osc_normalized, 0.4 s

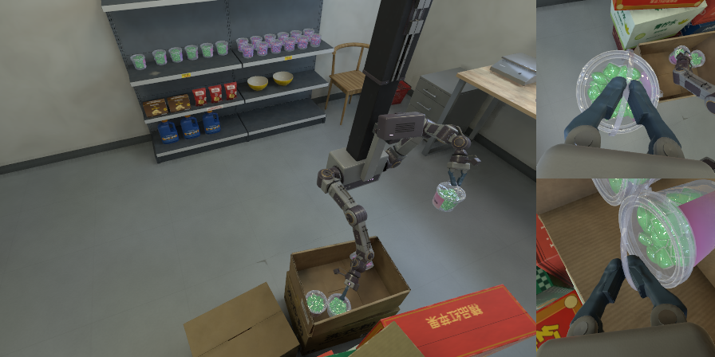R 548 -373 530, 48 -72 -50, -27 42 -87, 0. L 443 163 1042, 60 -35 -72, -50 -87 0, 0. Base. Camera 912 -920 1944, -64 26 -72, 38 93 0

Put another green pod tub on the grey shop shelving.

[-0.002, 0.001, -0.013, 0.000, 0.000, 0.000, 1.00, 0.000, 0.000, 0.000, 0.000, 0.000, 0.000, 1.00, 0.000, 0.000, 0.000]
